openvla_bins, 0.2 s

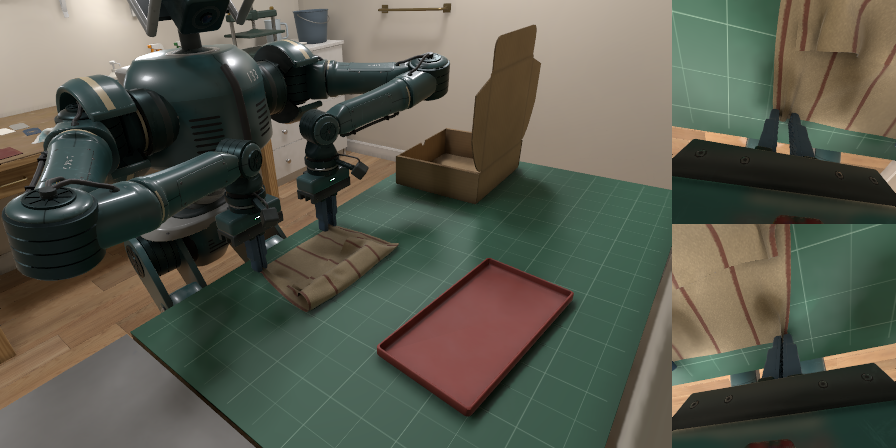R -144 74 814, 7 87 49, -66 41 -63, 2. L -18 -3 932, 7 87 49, -67 40 -63, 15. Base. Camera 468, -6 -87 -49

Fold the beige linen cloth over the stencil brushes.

128 128 128 128 128 128 0 126 129 126 128 128 128 26 128 128 128
